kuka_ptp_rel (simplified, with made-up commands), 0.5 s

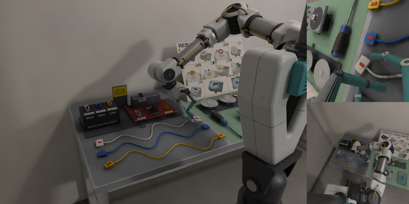R joints 102 18 -123 106 103 -96 18, 453 -177 31, -28 -56 -78, 34 70 -63, 74, tips 0 53 154, 33 19 200, -33 19 200. Torso joints 330. Base. Camera -228 540 607, 73 -50 -47, -57 -82 1

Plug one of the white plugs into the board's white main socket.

PTP_REL {A1 -0.25, A2 0.21, A3 -0.24, A4 0.22, A5 -0.38, A6 0.24, A7 0.13}
GRIP(63.0)
SET_index({index_x -9.8, index_y -5.9, index_z 0.0})
SET_middle({middle_x 9.7, middle_y -5.8, middle_z 0.0})
